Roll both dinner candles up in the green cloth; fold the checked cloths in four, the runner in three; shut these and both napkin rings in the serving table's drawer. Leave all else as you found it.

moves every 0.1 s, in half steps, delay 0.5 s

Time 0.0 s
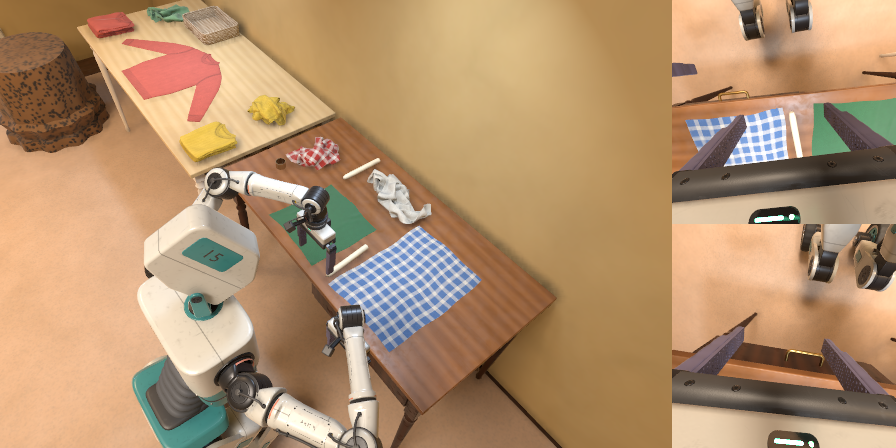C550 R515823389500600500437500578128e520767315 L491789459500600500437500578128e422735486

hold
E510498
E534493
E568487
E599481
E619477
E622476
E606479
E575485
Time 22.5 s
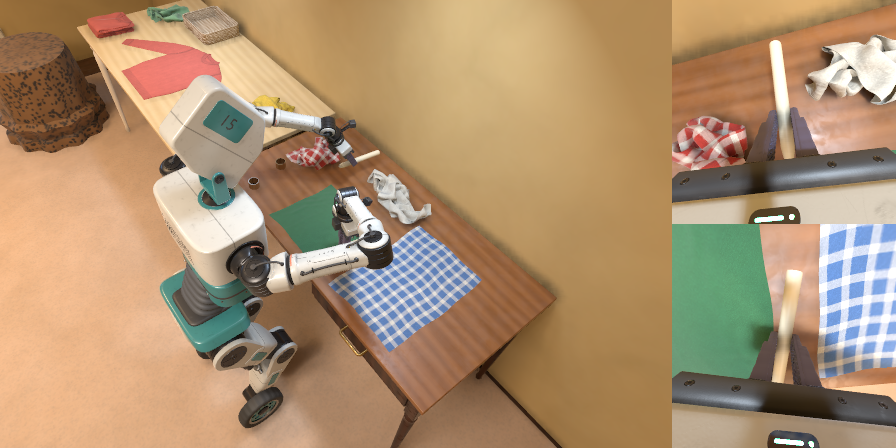C550 R515824497500600499532499405022e530732429 L526816604542587525550501413022e426738572

R485496545501538498500 L482484501500512500500
R485498545501536498500 L482486501499512502500
R485498545502536501500 L482488501500514500500
R485498545502536501500 L482488504500514500500
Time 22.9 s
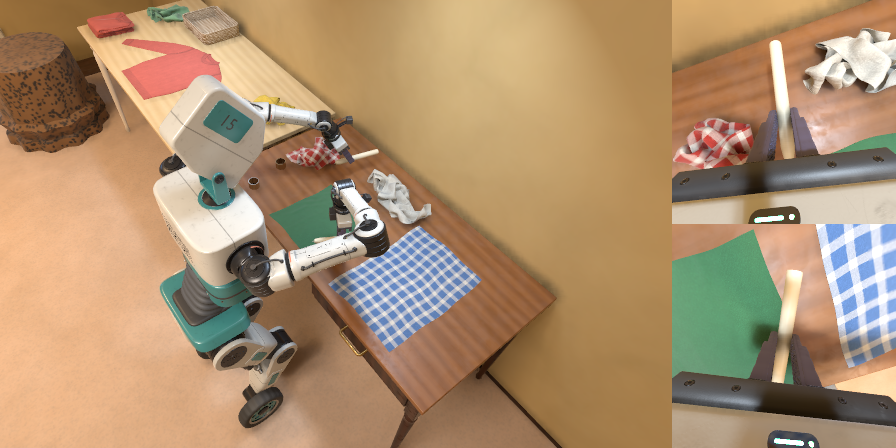C550 R512824505500600500510500400022e529731435 L523813604543588521542501409022e423737574

R487498543500536500500 L480488502500514500500
R487498543500536500500 L480488502498514499500
R488498541501536498500 L479490501498514499500
R488498539501534498500 L479492501500514500500
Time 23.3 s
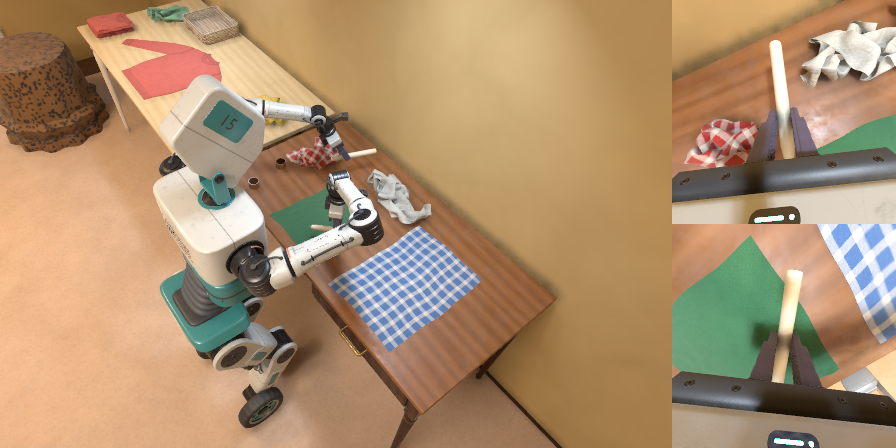C550 R509823515500600500481500402022e525731445 L519810604545588516533501405022e418736577

R488500534500532500500 L479492501500514500500
R488500531500532500500 L479494501500514500500
R489498530500530500500 L478494503501514498500
R492498527500528500500 L478496503501514498500
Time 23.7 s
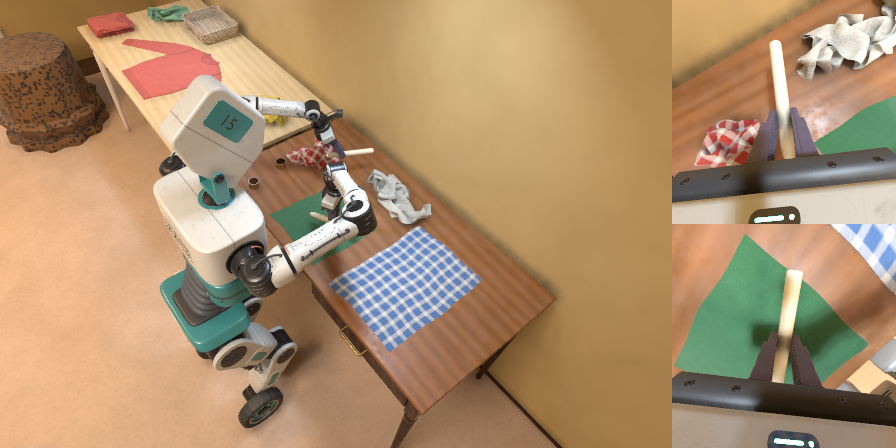C550 R506823525500600500452500412022e520732455 L514807604547588511521501402022e411736581

R493498522503526500500 L479496501500514497500
R495500516503524500500 L478498498498514499500
R495500513500520500500 L476498499500514500500
R497506510 L474500500500516500500
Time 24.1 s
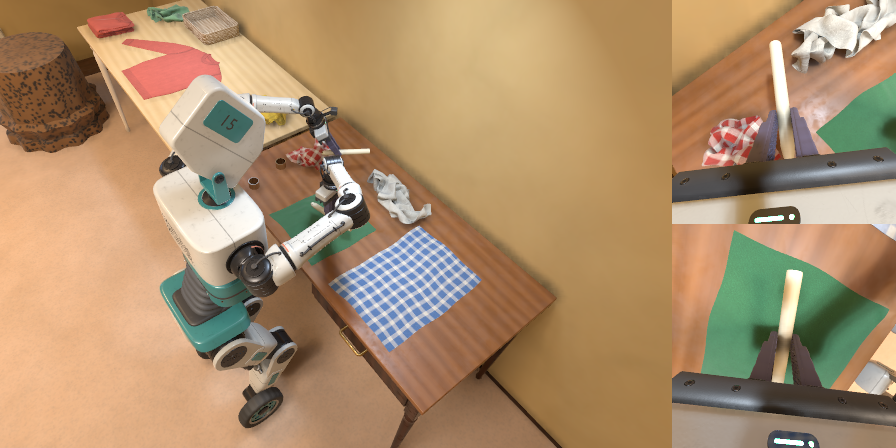C550 R503823532500600500434500425022e517733461 L510806605548588507512501401022e407736582

R498514506500504500500 L472500501500518500500
R498524506 L466500498500518500500
R496532505 L464500497500518500500
R496536505 L466500498500518500500
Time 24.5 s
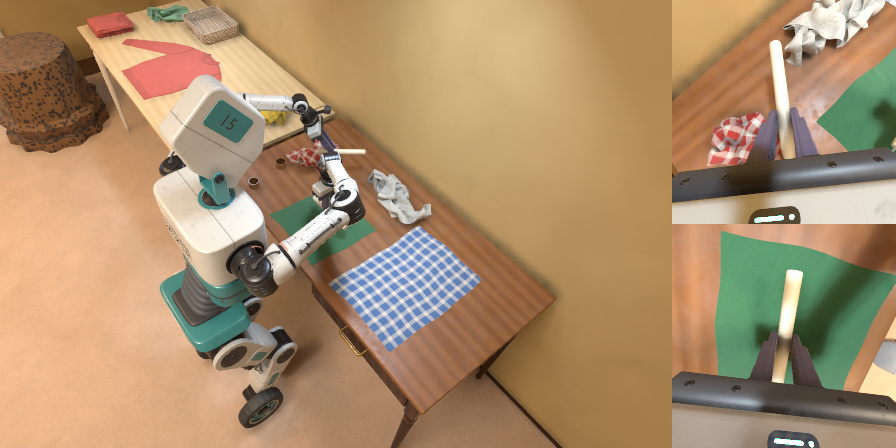C550 R502823536500600500421500439022e514734464 L505805605549587501501501400022e401737584

R499534504 L468500498499518502500
R500526503 L476498499500516500500
R499518502500500500506 L484498500498514499500
L491500498
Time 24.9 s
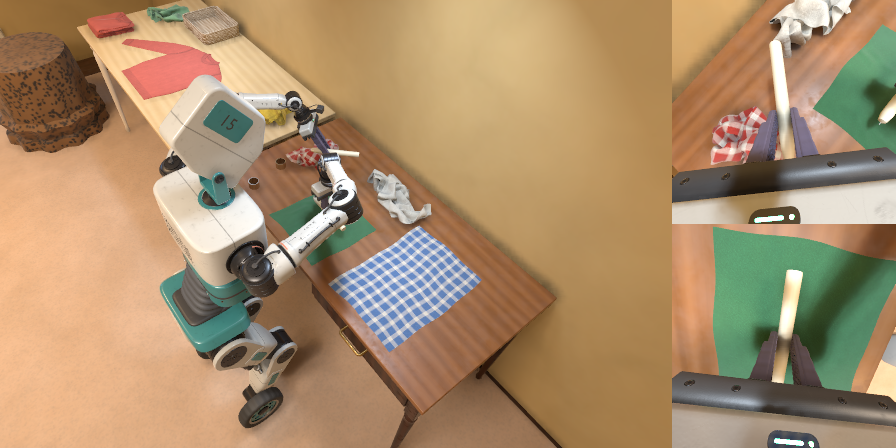C550 R501827538500600500419500442022e512736467 L499805605549587495488501401022e395739586

R500502500500500500514 L497502500500502500500
hold
R500500500
hold
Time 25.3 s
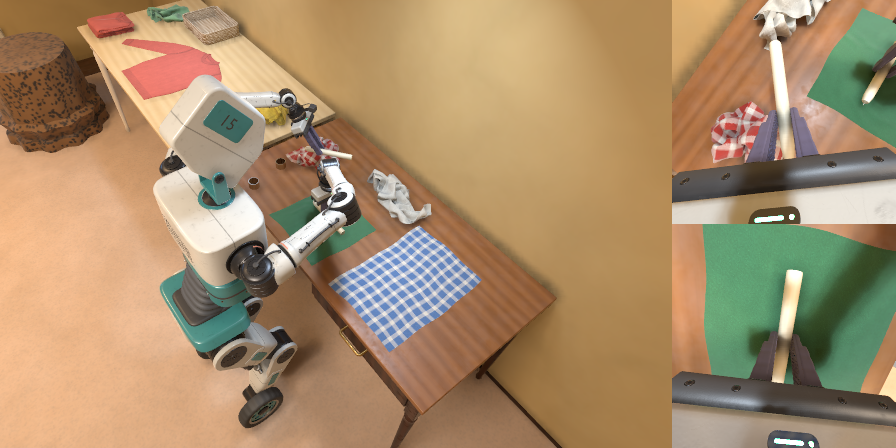C550 R501833539500600500419500442022e511740468 L493805605548587489475501403022e390740587

hold
R501478498 L498502496500508500500
R501456498 L495504491500514500500
R502450497 L494506488500516500500
R504460495 L493506487501516498500
R512470491 L492508481500518500500
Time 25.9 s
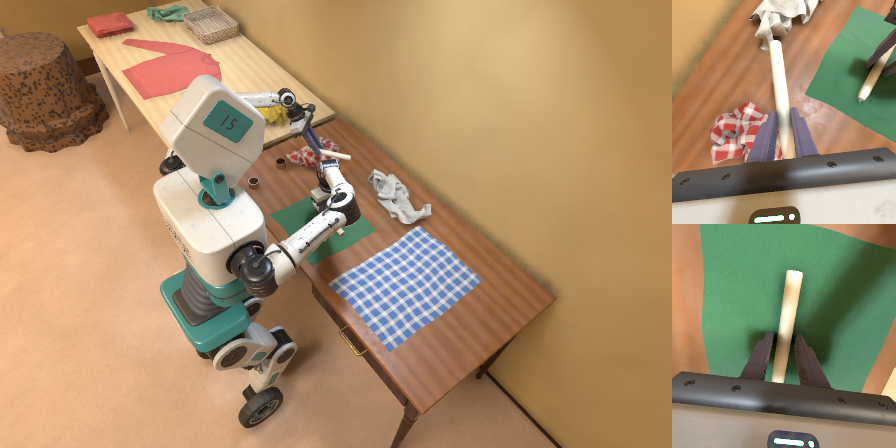C550 R501834539500600500419500442036e511741469 L492805605548587487473501404022e389741587

R524476483 L491510475500520500500e504500501
R541480474 L492510468500522500500
R557480466 L491510463500522500500
R570482459 L490512457499520502500
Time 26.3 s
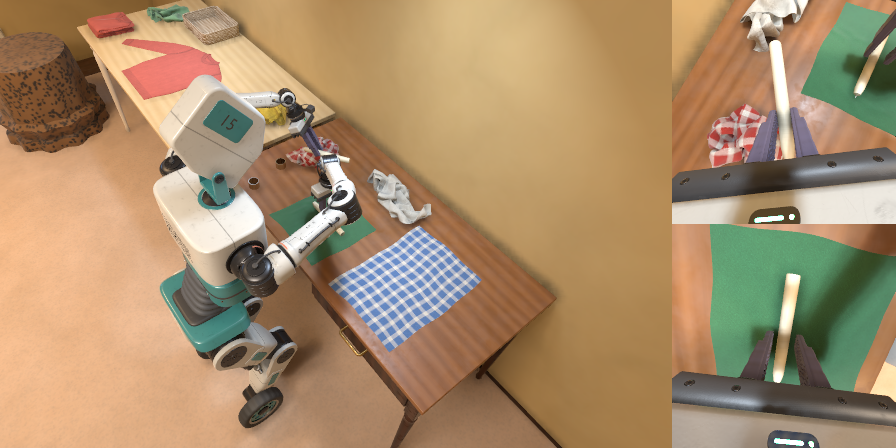C550 R501827538500600500419500442036e512737467 L491806603547587484465501406022e390742587

R578484452 L493512454499520502500
R583486449 L495514451500522500500
R586488448 L497514449500522500500
R585490450 L499514449500520500500
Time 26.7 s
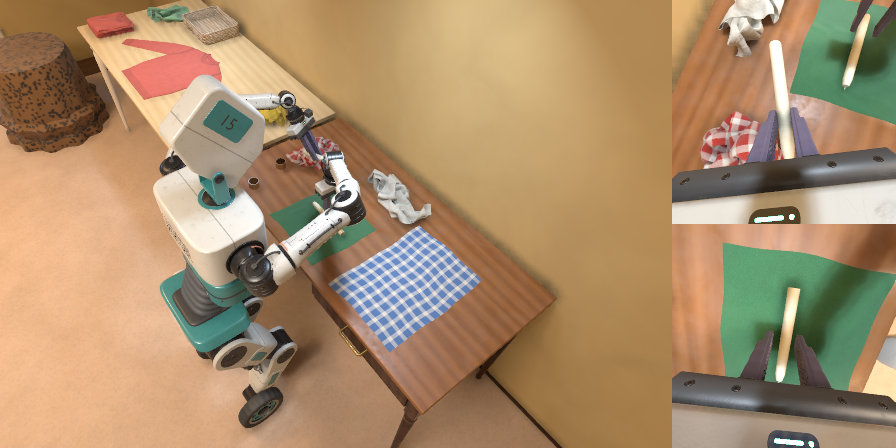C550 R506821535500600500419500442036e515733463 L489808598544587477451502413022e390742587

R579492450498500499503e518496458 L502514448498518499500
R569496455e513496467 L507516452498518499500
R558496462 L513516454498516499500
R549500467500500500500 L520516452498512499500
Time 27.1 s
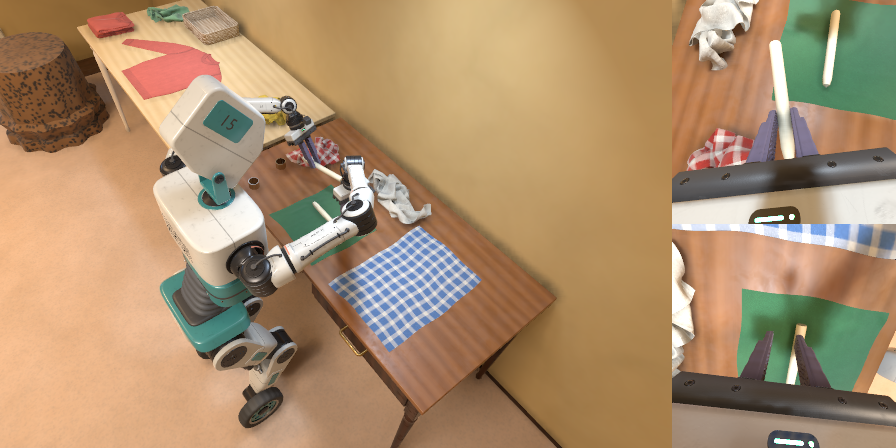C550 R523817525500600500419500442036e522732452 L488811588539587470438501421022e390743587

R543500471 L526516447500510500500
R538500471 L534518443500508500500
R537500473 L539520437500506500500e541500489
R531500476 L540520440500504500500
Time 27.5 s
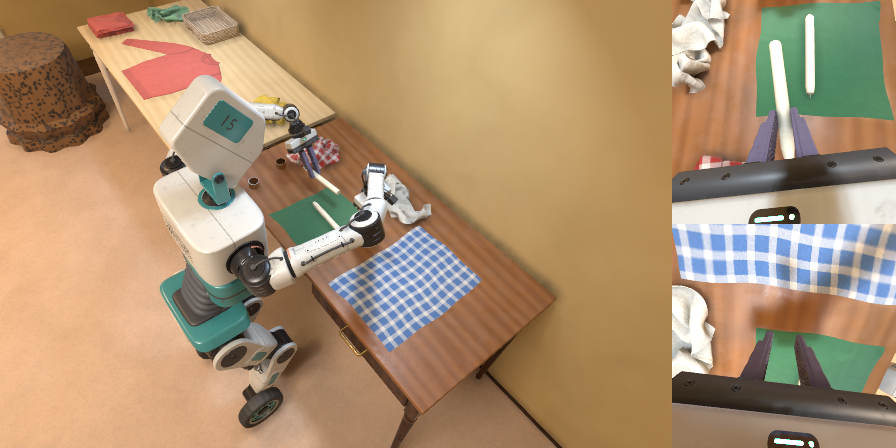C550 R541815513500600500419500441039e527731441 L489815576535587464426501432022e393746586

R526500480 L539520444500504500500
R520500485 L530522455498506499500
R513500490 L522520469
R507500495 L513520480
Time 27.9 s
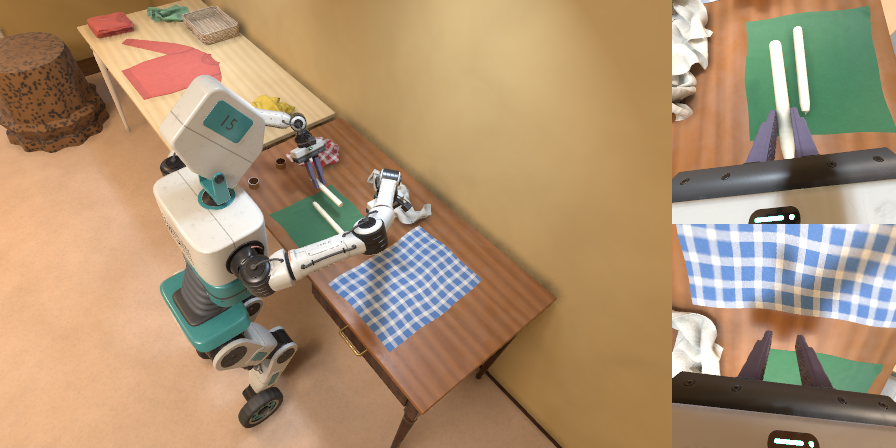C550 R550815507500600500419500441039e528732437 L494818565532587462422501437022e399747585

L507522488
L505524494
L504524495
L501524496
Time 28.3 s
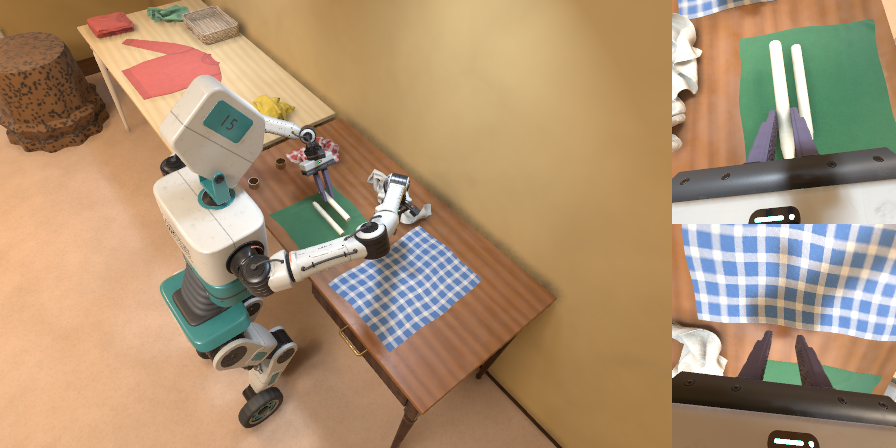C550 R555815503500600500419500441039e529733434 L502823553530587460420501441022e408748583

L502520497
L502514497
L501510498
hold
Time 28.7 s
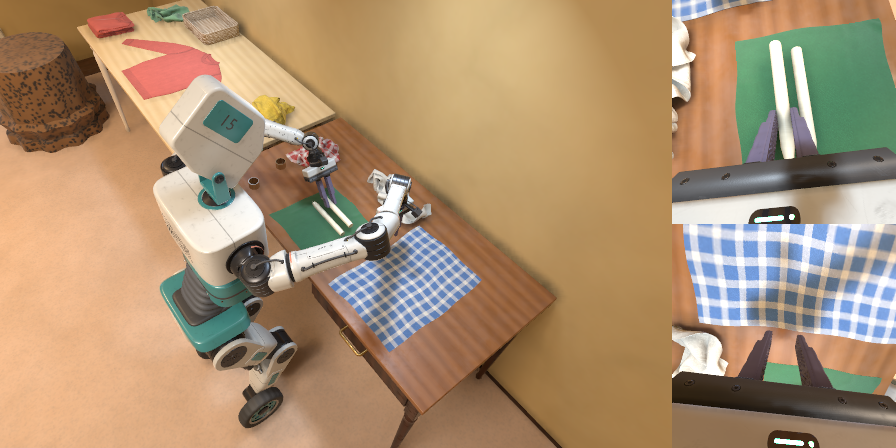C550 R556815502500600500419500441039e530733434 L504828550530586460419501441022e411752581

L500502500502500501510
hold
hold
hold
